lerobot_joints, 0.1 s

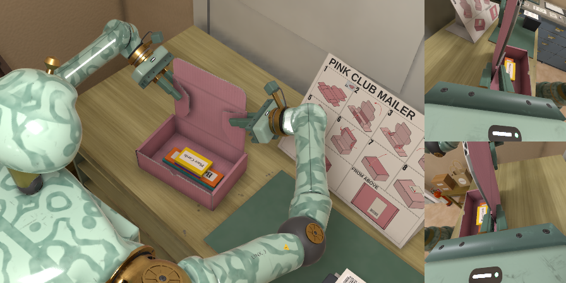R joints 71 24 -63 63 142 -81 -48, 567 -27 185, -8 87 -49, 100 9 0, 7. L joints 52 31 -28 77 128 -98 -32, 558 145 182, 7 -86 -50, -100 -8 0, 16. Torso joints 384. Base. Camera -123 -482 1118, 50 38 -78, 61 -79 0
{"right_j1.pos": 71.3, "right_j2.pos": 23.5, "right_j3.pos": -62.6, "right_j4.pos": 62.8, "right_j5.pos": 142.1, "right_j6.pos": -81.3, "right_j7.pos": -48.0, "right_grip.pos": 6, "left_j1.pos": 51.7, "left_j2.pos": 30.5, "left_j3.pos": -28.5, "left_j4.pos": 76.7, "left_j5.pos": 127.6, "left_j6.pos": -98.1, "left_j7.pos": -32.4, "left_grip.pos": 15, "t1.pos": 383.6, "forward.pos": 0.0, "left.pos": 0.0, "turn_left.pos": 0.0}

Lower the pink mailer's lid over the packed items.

{"right_j1.pos": 71.4, "right_j2.pos": 23.3, "right_j3.pos": -62.7, "right_j4.pos": 62.5, "right_j5.pos": 142.2, "right_j6.pos": -81.6, "right_j7.pos": -48.0, "right_grip.pos": 0, "left_j1.pos": 51.7, "left_j2.pos": 30.5, "left_j3.pos": -28.5, "left_j4.pos": 76.7, "left_j5.pos": 127.5, "left_j6.pos": -98.1, "left_j7.pos": -32.4, "left_grip.pos": 0, "t1.pos": 383.5, "forward.pos": 0.0, "left.pos": 0.2, "turn_left.pos": 0.0}
